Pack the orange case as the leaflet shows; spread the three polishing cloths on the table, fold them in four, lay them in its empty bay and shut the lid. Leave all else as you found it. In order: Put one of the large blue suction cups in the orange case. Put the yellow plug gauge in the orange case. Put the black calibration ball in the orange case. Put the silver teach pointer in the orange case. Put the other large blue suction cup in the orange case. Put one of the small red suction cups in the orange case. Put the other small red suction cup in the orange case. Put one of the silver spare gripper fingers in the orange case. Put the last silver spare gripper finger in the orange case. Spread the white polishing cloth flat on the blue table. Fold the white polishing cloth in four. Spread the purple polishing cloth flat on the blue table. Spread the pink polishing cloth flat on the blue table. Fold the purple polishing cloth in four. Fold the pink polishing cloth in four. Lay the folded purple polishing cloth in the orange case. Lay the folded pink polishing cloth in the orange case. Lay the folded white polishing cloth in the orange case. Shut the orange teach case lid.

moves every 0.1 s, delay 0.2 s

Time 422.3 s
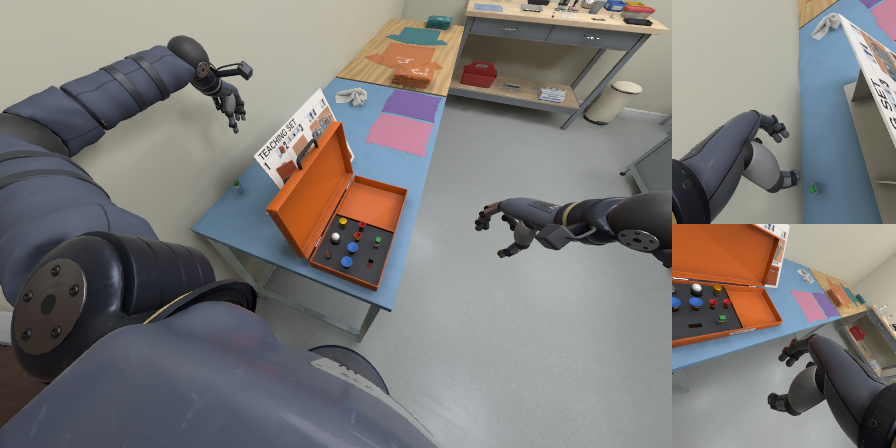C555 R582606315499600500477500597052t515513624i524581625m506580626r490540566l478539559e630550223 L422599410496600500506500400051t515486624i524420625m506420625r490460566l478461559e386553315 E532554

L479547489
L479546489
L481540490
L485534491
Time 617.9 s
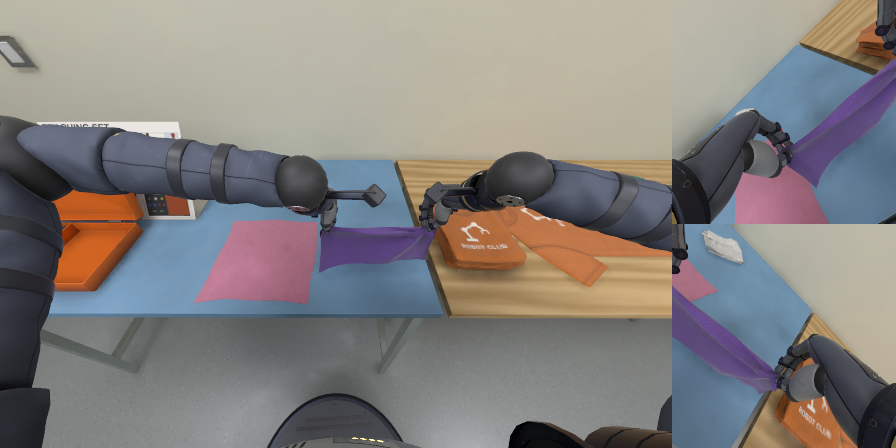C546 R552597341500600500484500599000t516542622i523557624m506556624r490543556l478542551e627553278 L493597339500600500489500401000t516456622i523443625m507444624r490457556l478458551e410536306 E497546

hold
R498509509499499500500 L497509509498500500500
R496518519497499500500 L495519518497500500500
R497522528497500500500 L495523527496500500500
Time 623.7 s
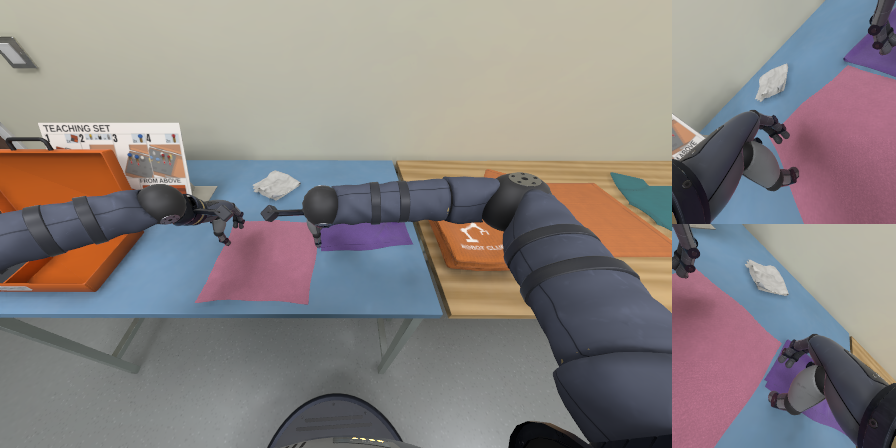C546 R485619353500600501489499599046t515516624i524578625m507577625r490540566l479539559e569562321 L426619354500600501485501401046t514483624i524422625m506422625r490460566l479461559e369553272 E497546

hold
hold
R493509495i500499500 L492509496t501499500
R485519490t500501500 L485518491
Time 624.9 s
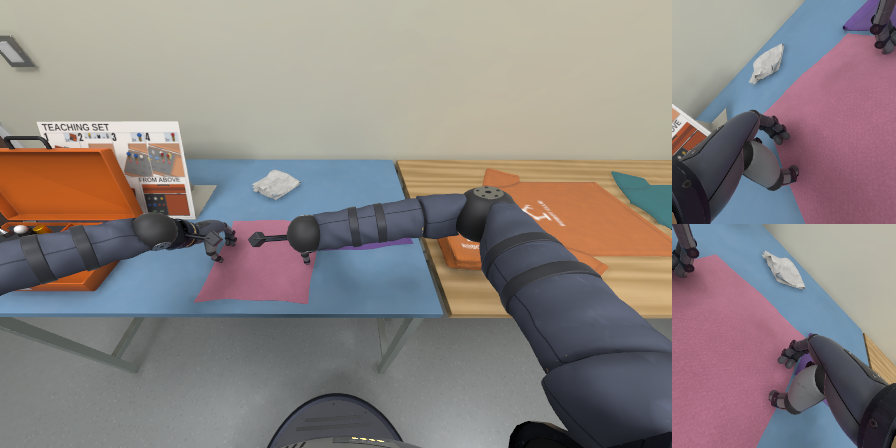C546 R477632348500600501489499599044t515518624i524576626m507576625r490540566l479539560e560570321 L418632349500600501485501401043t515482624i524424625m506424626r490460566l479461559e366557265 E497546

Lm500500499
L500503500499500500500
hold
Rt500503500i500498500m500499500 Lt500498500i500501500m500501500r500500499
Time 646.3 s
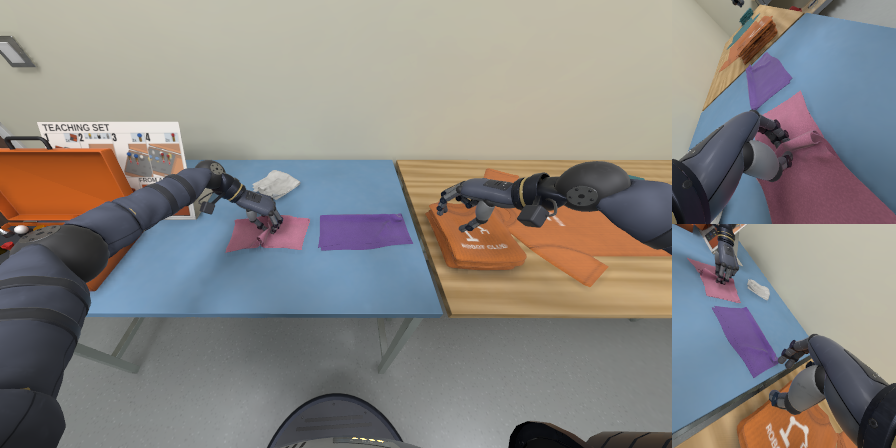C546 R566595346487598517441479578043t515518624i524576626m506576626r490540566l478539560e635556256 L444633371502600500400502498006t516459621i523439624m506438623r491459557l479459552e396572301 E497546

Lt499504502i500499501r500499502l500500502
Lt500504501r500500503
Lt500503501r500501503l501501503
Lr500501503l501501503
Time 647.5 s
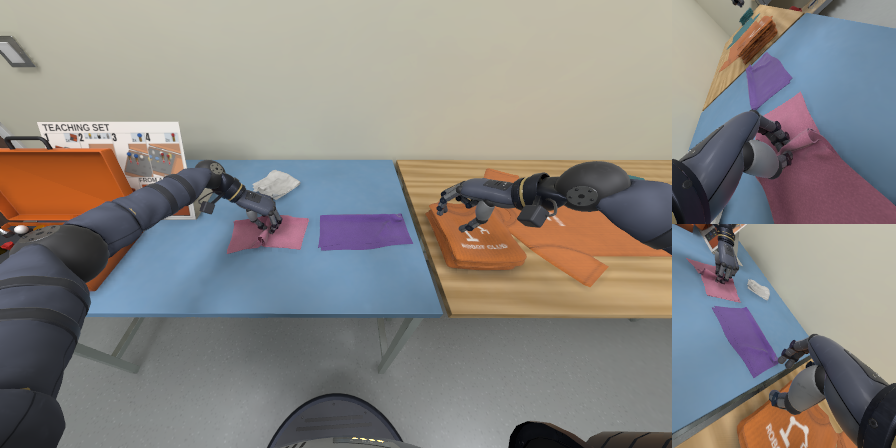C546 R566595346487598517441479578043t515518624i524576626m506576626r490540566l478539560e635556256 L444633371502600500400502498001t516458622i523442624m506441623r490458558l478459553e396572301 E497546

hold
Lm500504499
hold
Lt501492497i500505499m500504499
L499500500
L499497500
L499493500m500505498
L500489500
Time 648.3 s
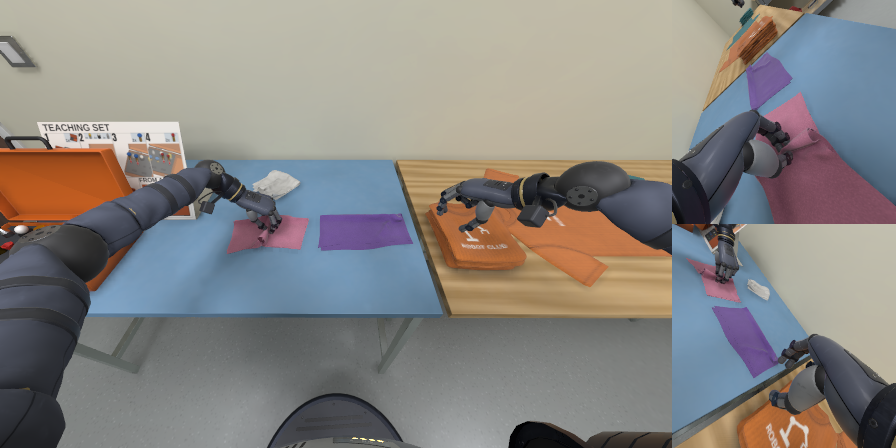C546 R566595346487598517441479578043t515518624i524576626m506576626r490540566l478539560e635556256 L444633371502600500400502498000t516458622i523443625m506442624r490457556l478458551e396572301 E497546

L501483499i499505498e497488501
L501476499
L500469500
L499465500
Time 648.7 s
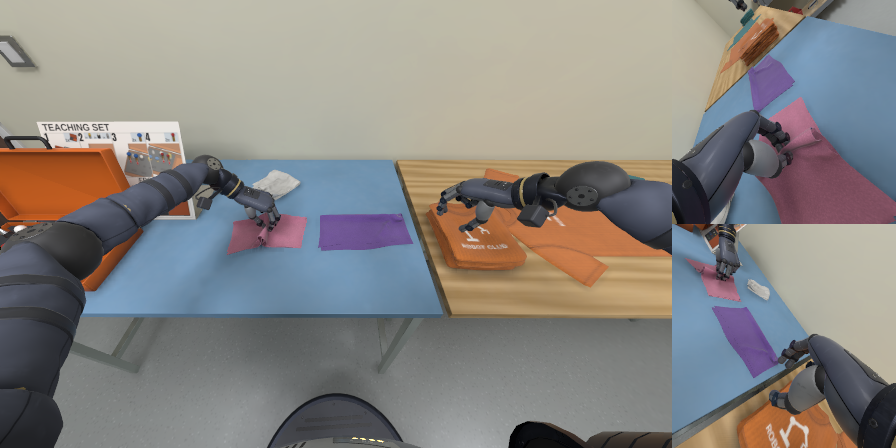C546 R566595346487598516441479578043t515518624i524576626m506576626r490540566l478539560e635556255 L444629371502600500400502498000t516458622i524443625m506443624r490457556l478458551e395569300 E497546

L498463500
L498463500
L495464499e497482499
L491465498499499501500e495481497
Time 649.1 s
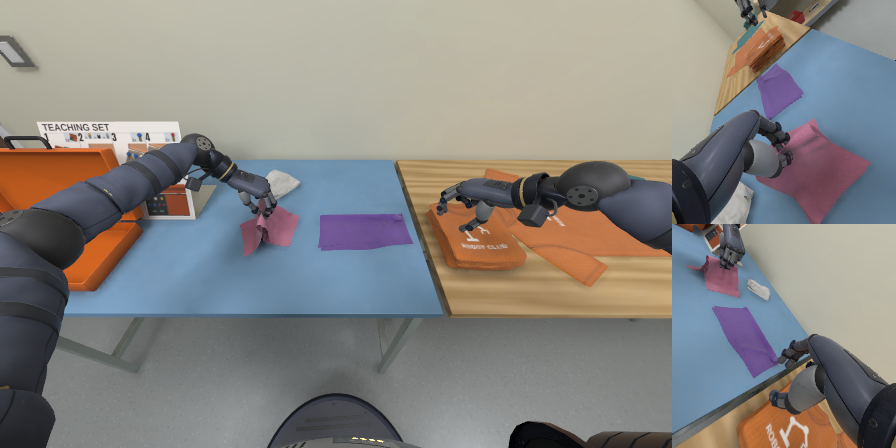C546 R566595346487598516441479578043t515518624i524576626m506576626r490540566l478539560e635556255 L443614371502600500400502497000t516458622i524443625m506443624r490457556l478458551e393563300 E497546

L483470496e492485493
L475476494500499501500e489488492
L468484493500499502500
L465491491500498502500
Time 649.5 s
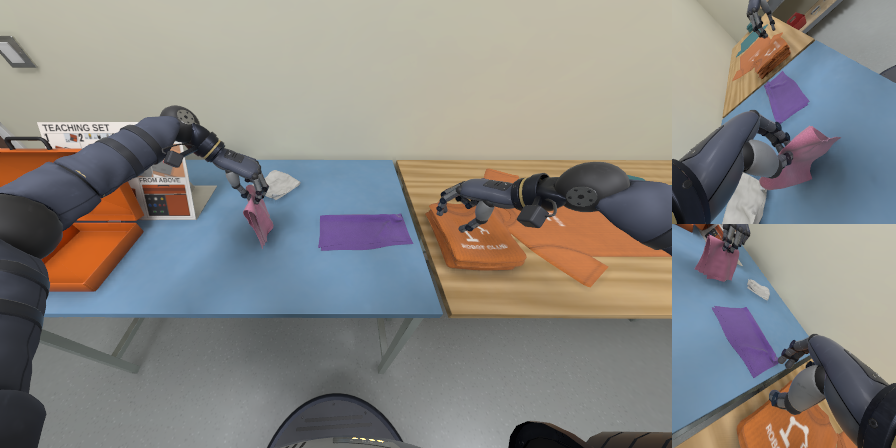C546 R566596346487598516441479578043t515518624i524576626m506576626r490540566l478539560e635556255 L439600370501600500400501497000t516458623i524443625m506443624r490457556l478458551e391556299 E497546

L465495491499498502500
L465497491499499502500
L465498492500499502500
L464498492500498502500e488496487
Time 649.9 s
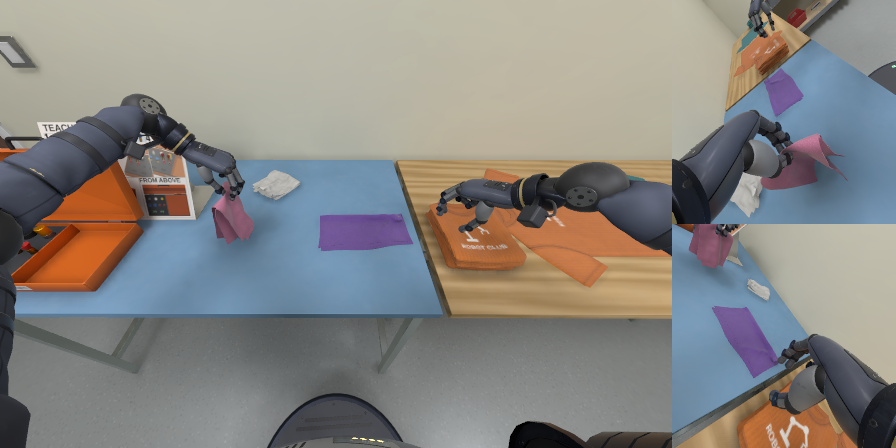C546 R566596346487598516441479578043t515518624i524576626m506576626r490540566l478539560e635556255 L425595367498600500400498494000t516458623i524443625m506443624r490457556l478458551e385554293 E497546

L464498491499498502500e490495489
L464497491499499502500e491496488
L468498492500499502500
L473498494500499502500
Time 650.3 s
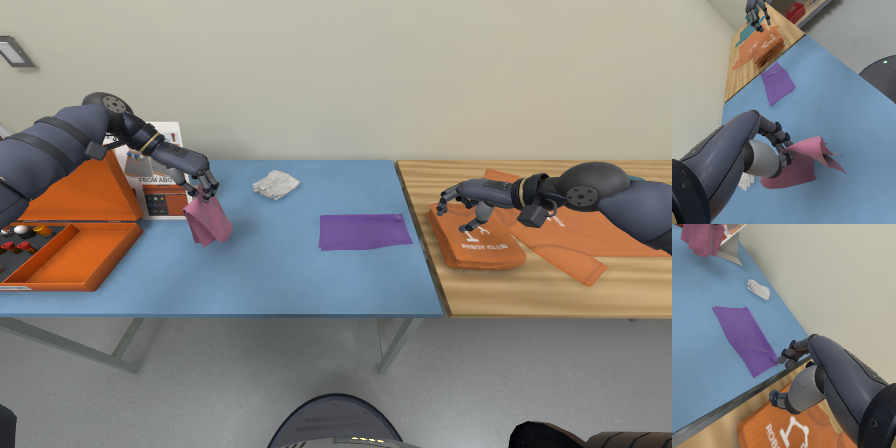C546 R566595346487598516441479578043t515518624i524576626m506576626r490540566l478539560e635556255 L410594363496600499400496492000t516458623i524443625m506443624r490457556l478458551e380553288 E497546

L480499495
L486498497500499501500
L492499498500499501500
hold
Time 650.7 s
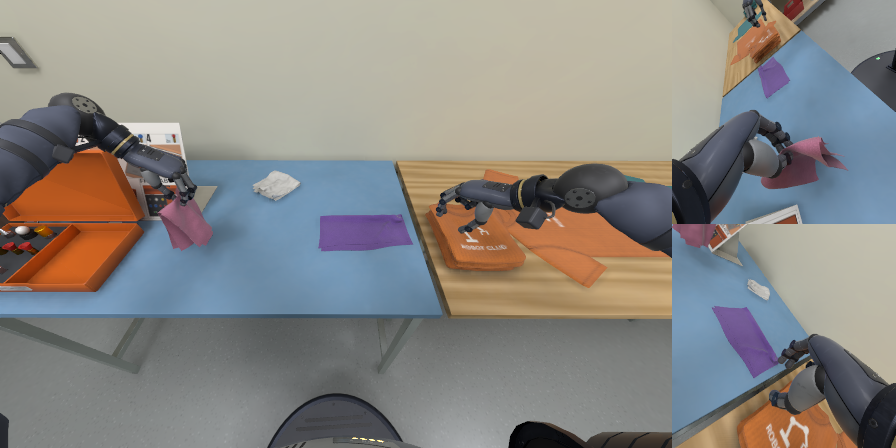C546 R566596346487598516441479578043t515518624i524576626m506576626r490540566l478539560e635557255 L398594360494600499401493491000t516458623i524443625m506443624r490457556l478458551e377553285 E497546

hold
hold
hold
hold
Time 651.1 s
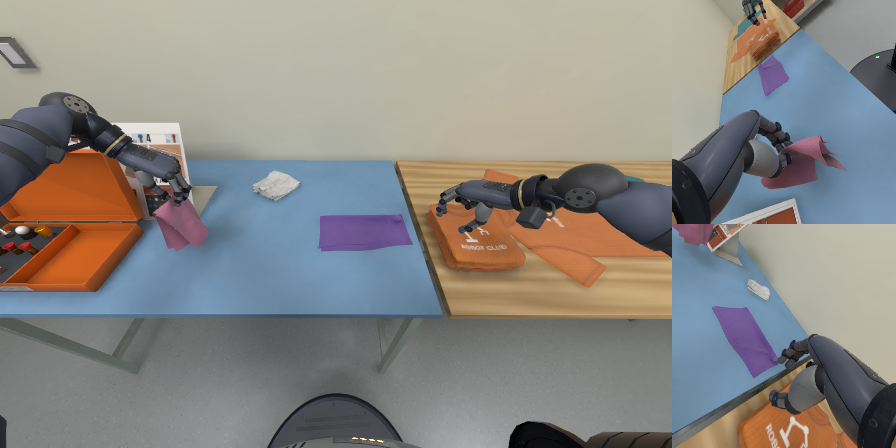C546 R566596346487598516441479578043t515518624i524576626m506576626r490540566l478539560e635557255 L396594360493600499401493490000t516458623i524443625m506443624r490457556l478458551e377553284 E497546

hold
hold
hold
hold
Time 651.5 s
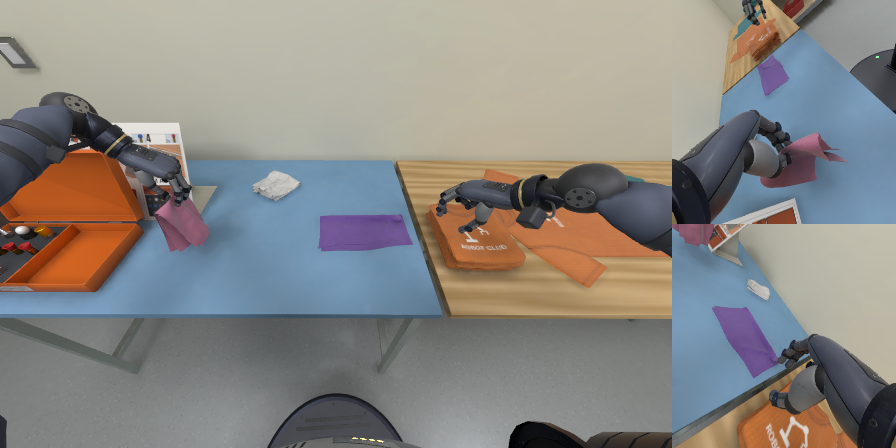C546 R566596346487598517441479578043t515518624i524576626m506576626r490540566l478539560e635557255 L396594360493600499401493490000t516458623i524443625m506443624r490457556l478458551e377553284 E497546

hold
hold
L510509501500500501500
L521518502500501502500
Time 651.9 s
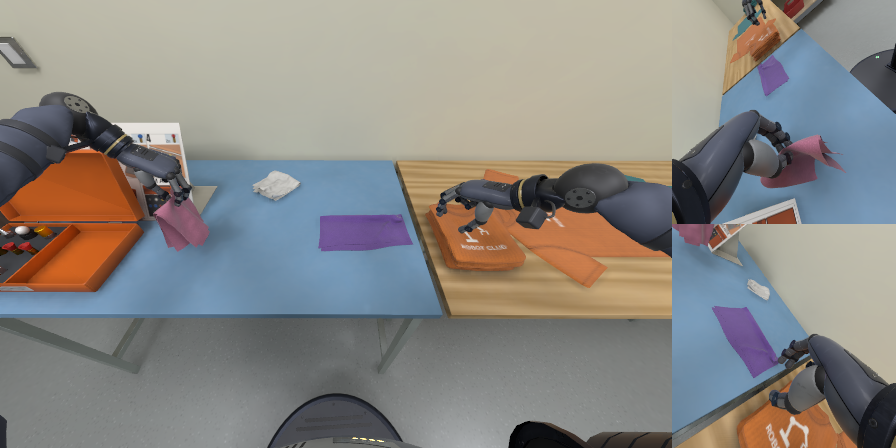C546 R566596346487598516441479578043t515518624i524576626m506576626r490540566l478539560e635557255 L396594360493600499401493490000t516458623i524443625m506443624r490457556l478458551e377553284 E497546

L530520503500501502500
L534517504500500502500
Re500501500 L535513504500500502500e506501507
L535511504500500502500e507500507
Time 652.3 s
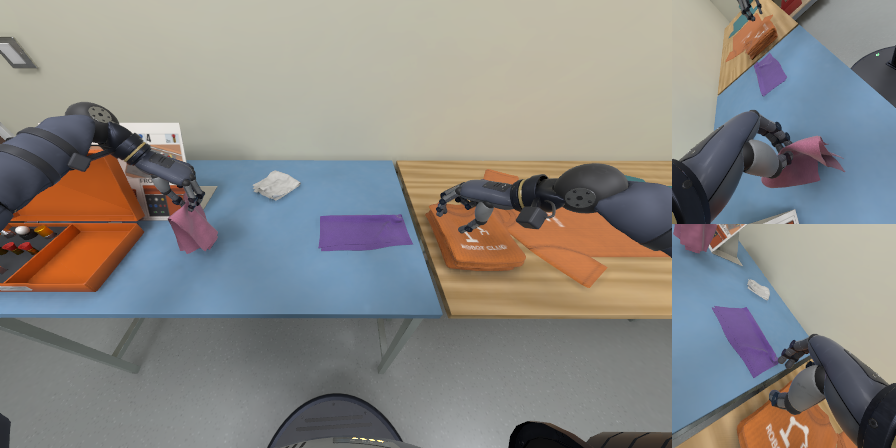C546 R566596346487598516441479578043t515518624i524576626m506576626r490540566l478539560e635557255 L403600360490600499401490491000t516458623i524443625m506443624r490457556l478458551e378555285 E497546

L534511504500500502500e508502508
L533513504500500502500e509503509
L532516504e510504511
L532519503
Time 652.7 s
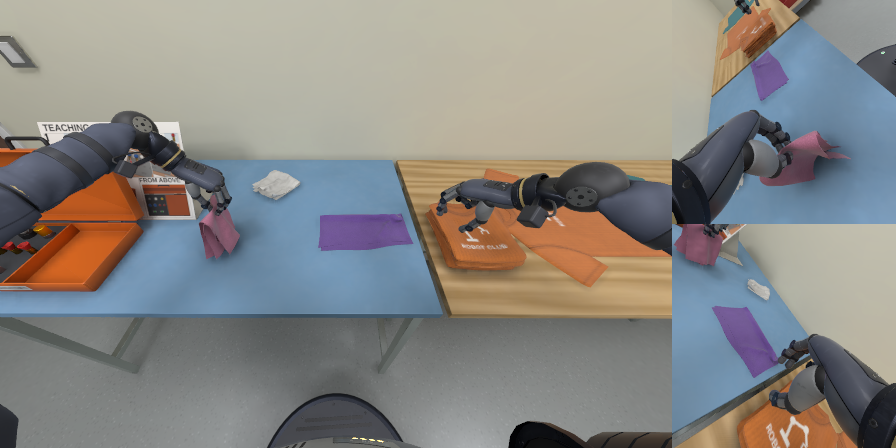C546 R566596346487598516441479578043t515518624i524576626m506576626r490540566l478539560e635556255 L418604362487599498401487491000t516458623i524443625m506443624r490457556l478458551e381555289 E497546

L531521503
L529523503
L527524503
L526525502
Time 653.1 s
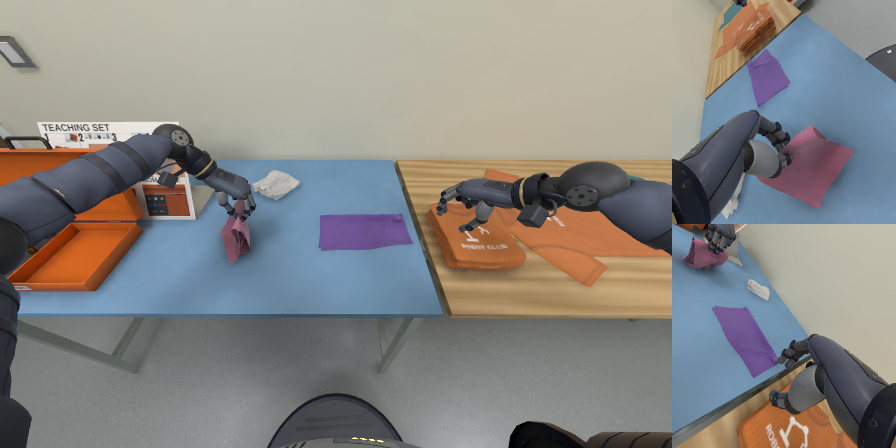C546 R566596346487598517441479578043t515518624i524576626m506576626r490540566l478539560e635556255 L432612364486599498401486491000t516458623i524443625m506444624r490457556l478458551e385558293 E497546

L524525502
L521523502e511507508
L517518502
L513512502
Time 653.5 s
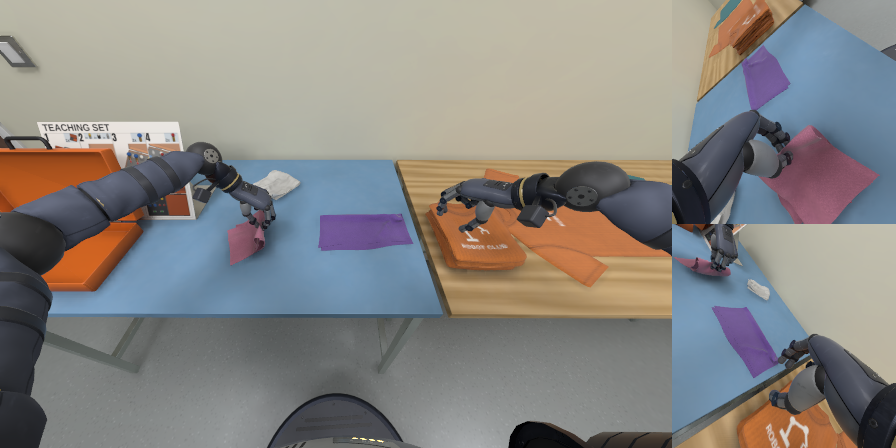C546 R566596346487598516441479578043t515518624i524576626m506576626r490540566l478539560e635556255 L443623365486599498401486491000t516458623i524443625m506444624r490457556l478458551e390563297 E497546

L506507500
hold
hold
L500500500
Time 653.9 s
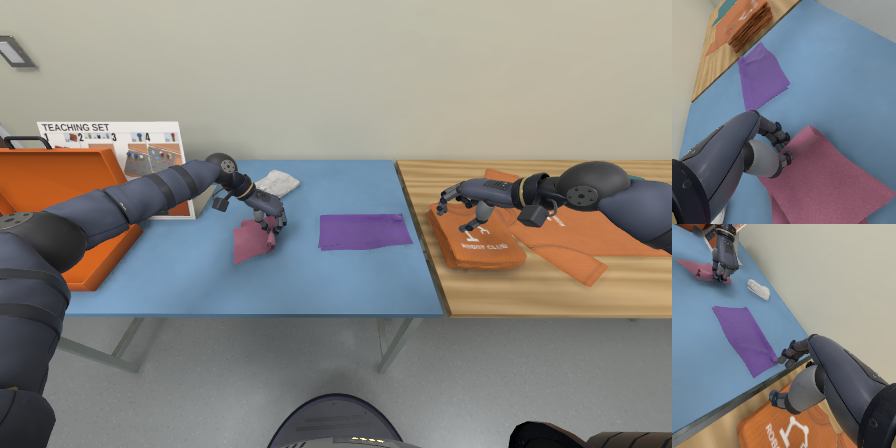C546 R566596346487598516441479578043t515518624i524576626m506576626r490540566l478539560e635556255 L448629366486599498401486491000t516458623i524443625m506444624r490457556l478458551e393565300 E497546

hold
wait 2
L502502500
L504503500500499500500
L506503500t500496498i499502499m500501499r500501502l500501501
